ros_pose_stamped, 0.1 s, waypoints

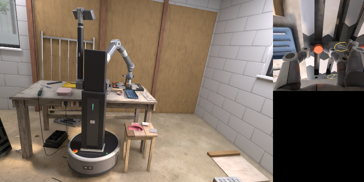R 536 -327 63, 8 1 -100, 99 15 8, 28, tips 0 -27 175, 30 95 176, 0 24 178, -30 103 174. Base. Camera -1557 -324 600, 96 -6 -28, -3 -99 11
pose: {position: {x: 0.5357, y: -0.3271, z: 0.0628}, orientation: {x: 0.651, y: 0.758, z: 0.030, w: 0.025}}
gripper: {position: 0.0281}
thumb: {thumb_x: 0.0000, thumb_y: -0.0271, thumb_z: 0.1755}
index: {index_x: 0.0303, index_y: 0.0949, index_z: 0.1765}
middle: {middle_x: 0.0000, middle_y: 0.0243, middle_z: 0.1779}
ring: {ring_x: -0.0303, ring_y: 0.1028, ring_z: 0.1736}
base: {forward: 0.0000, left: 0.0000, turn_left: 0.000}

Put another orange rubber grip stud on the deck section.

pose: {position: {x: 0.5355, y: -0.3269, z: 0.0617}, orientation: {x: 0.651, y: 0.758, z: 0.030, w: 0.026}}
gripper: {position: 0.0320}
thumb: {thumb_x: 0.0000, thumb_y: -0.0300, thumb_z: 0.1754}
index: {index_x: 0.0303, index_y: 0.0945, index_z: 0.1766}
middle: {middle_x: 0.0000, middle_y: 0.0268, middle_z: 0.1779}
ring: {ring_x: -0.0303, ring_y: 0.1040, ring_z: 0.1734}
base: {forward: 0.0001, left: 0.0000, turn_left: -0.001}
